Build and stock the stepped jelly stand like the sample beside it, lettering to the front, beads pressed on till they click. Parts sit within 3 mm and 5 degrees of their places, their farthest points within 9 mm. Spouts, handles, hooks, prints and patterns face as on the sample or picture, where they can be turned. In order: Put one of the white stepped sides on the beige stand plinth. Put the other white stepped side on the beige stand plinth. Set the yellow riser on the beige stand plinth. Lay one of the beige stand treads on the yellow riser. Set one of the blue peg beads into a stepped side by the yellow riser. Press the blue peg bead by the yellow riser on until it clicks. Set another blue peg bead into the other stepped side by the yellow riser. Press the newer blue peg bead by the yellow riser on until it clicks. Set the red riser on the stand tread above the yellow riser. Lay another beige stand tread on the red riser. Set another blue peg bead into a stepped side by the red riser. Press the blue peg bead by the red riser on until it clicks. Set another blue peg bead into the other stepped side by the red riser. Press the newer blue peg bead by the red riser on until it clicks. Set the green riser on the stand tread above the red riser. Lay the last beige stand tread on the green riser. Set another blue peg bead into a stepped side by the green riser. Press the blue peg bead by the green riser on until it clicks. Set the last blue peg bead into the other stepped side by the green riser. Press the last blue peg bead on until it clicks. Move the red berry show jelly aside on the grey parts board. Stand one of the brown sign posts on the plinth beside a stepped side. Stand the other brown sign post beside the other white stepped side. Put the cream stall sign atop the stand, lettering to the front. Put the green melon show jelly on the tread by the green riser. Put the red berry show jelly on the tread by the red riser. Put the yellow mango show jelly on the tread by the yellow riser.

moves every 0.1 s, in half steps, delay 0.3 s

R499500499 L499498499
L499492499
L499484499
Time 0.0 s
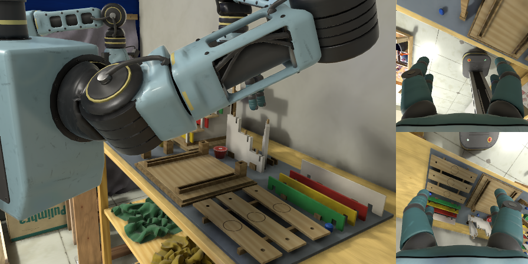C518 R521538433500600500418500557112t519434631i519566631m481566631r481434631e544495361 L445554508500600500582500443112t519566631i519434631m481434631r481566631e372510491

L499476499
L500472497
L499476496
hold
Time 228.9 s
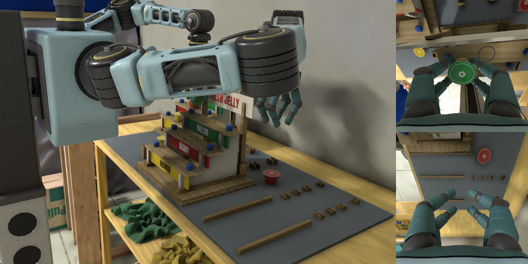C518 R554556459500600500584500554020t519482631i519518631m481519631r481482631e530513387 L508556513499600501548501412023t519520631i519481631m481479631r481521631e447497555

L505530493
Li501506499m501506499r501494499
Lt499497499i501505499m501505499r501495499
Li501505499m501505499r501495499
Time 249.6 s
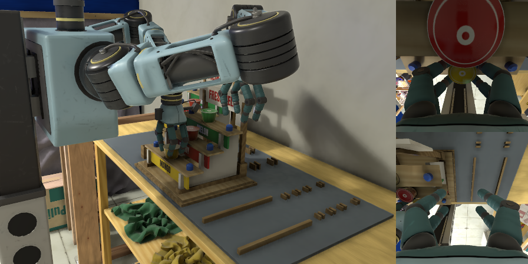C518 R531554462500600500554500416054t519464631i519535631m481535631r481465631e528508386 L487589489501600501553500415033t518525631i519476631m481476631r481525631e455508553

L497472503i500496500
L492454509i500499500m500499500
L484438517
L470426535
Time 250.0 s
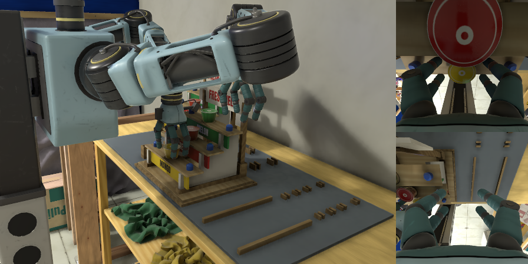C518 R531554462500600500554500416054t519464631i519535631m481535631r481465631e528508386 L487588488501600500553500415073t518545631i519455631m481455632r481544631e454507553

L456418553
L445414568e411466560
L440414574e400470560
L442418573e399476552
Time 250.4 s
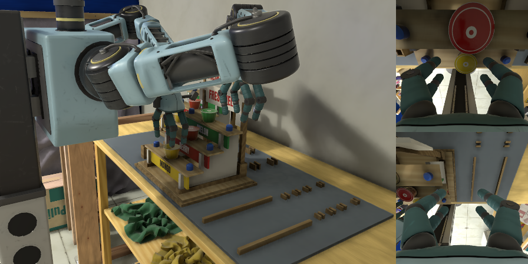C518 R531554462500600500554500416054t519464631i519535631m481535631r481465631e528508386 L484577492501600500553500415074t518545631i519455631m481455631r481545631e447502558

L447426567
R498498499 L458444552
L469460537
L482480521
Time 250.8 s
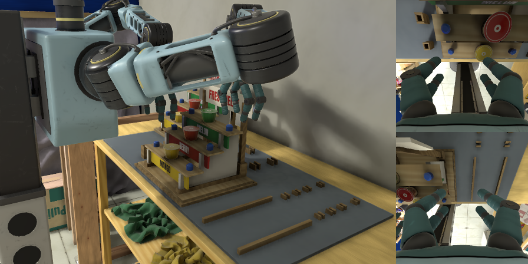C518 R531554462500600500554500416054t519464631i519535631m481535631r481465631e528508386 L475563504502600500553499415074t518545631i519455631m481455631r481545631e430497568

hold
hold
hold
hold
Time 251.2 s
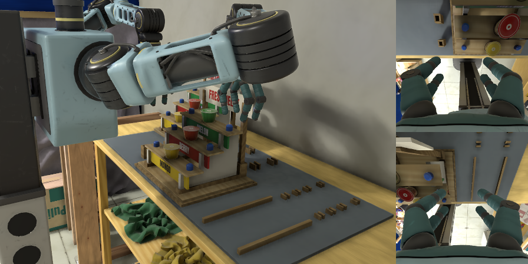C518 R531554462500600500554500416054t519464631i519535631m481535631r481465631e528508386 L470556510501600500553499415074t518545631i519455631m481455631r481545631e423497570

hold
hold
hold
hold
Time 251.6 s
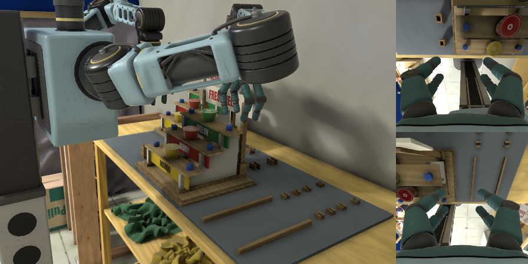C518 R531554462500600500554500416054t519464631i519535631m481535631r481465631e528508386 L470556511501600500553500415074t518545631i519455631m481455631r481545631e423497570

hold
hold
hold
hold
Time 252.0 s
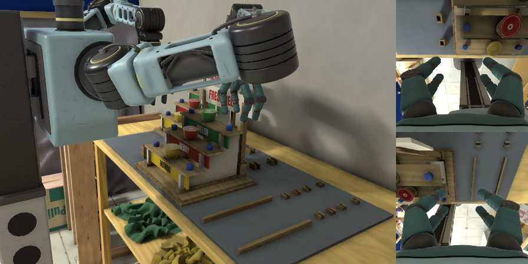C518 R531554462500600500554500416054t519464631i519535631m481535631r481465631e528508386 L470556511501600501553500415074t518545631i519455631m481455631r481545631e423497570

hold
hold
hold
hold
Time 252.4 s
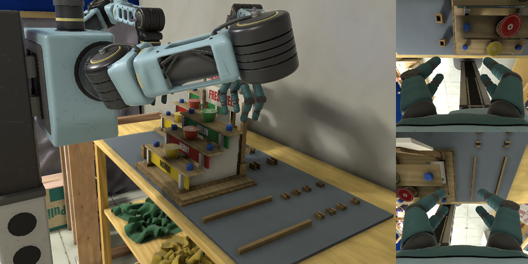C518 R531554462500600500554500416054t519464631i519535631m481535631r481465631e528508386 L470556511501600501553500415074t518545631i519455631m481455631r481545631e423497570

done
